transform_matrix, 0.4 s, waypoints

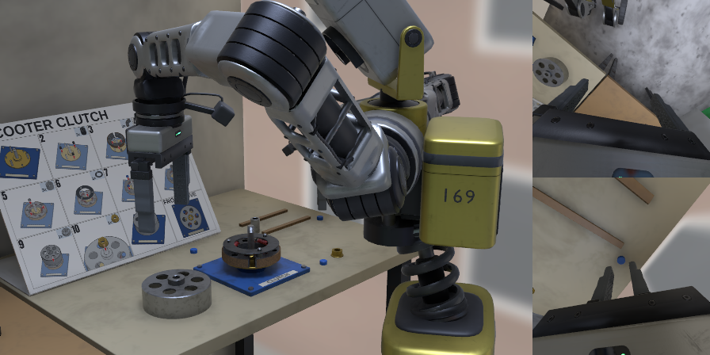R 267 -584 44, 0 0 -100, 25 -97 0, 28. L 319 248 296, 0 0 -100, 0 100 0, 110. Base. Camera -76 1138 618, 26 -92 -28, -96 -27 -1
right matrix: 0.968 0.250 0.001 0.267 0.250 -0.968 -0.002 -0.584 0.001 0.002 -1.000 0.044; gripper: 0.028
left matrix: -1.000 0.000 0.000 0.319 0.000 1.000 -0.001 0.248 0.000 -0.001 -1.000 0.296; gripper: 0.110
base: 0.000 0.000 0.000

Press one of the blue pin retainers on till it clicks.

right matrix: 0.966 0.258 0.002 0.269 0.258 -0.966 -0.003 -0.583 0.001 0.004 -1.000 0.031
left matrix: -1.000 0.000 0.000 0.319 0.000 1.000 -0.001 0.248 0.000 -0.001 -1.000 0.297
